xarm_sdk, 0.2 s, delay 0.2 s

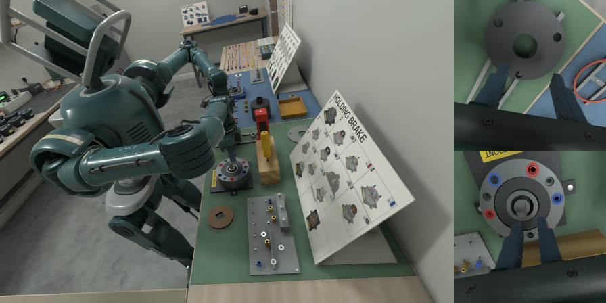R 350 53 101, 0 0 -100, -11 99 0, 19. L 296 290 88, 0 0 -100, -44 90 0, 53. Base. Camera 526 -527 637, -24 73 -64, 97 14 -20
right.set_servo_cartesian([350.5, 53.4, 101.1, -180.0, 0.3, -173.6])
right.set_gripper_position(146)
left.set_servo_cartesian([295.6, 290.1, 88.0, 180.0, -0.1, -153.6])
left.set_gripper_position(409)
base.move(0.0, 0.0, 0.0)

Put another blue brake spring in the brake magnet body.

right.set_servo_cartesian([392.4, -38.0, 86.8, -180.1, 0.2, -173.7])
left.set_servo_cartesian([295.7, 289.8, 87.8, 179.9, -0.1, -153.6])
